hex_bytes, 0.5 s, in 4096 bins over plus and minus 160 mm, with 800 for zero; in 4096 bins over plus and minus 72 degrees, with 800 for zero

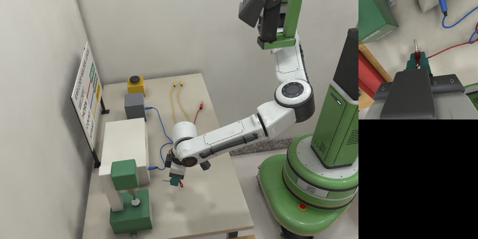R -71 832 642, -21 98 3, 14 1 99, 14. Base. Camera 910, -4 65 76, 100 7 0

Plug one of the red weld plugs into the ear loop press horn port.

84F48B8D78507FE697FFF800800800
